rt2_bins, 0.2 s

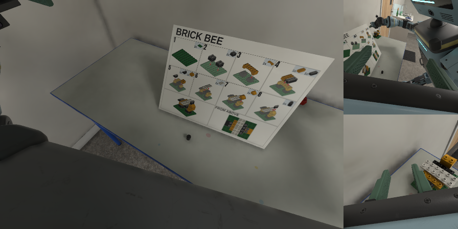R 587 -631 148, 53 -65 -54, -78 -63 0, 43. L 377 323 370, -13 -99 -7, -99 13 0, 110. Base. Camera 210 18 450, 52 14 -84, 26 -97 0

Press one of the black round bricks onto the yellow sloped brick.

0 136 143 129 128 128 157 155 128 128 128 128 128 128 0 128 128 128
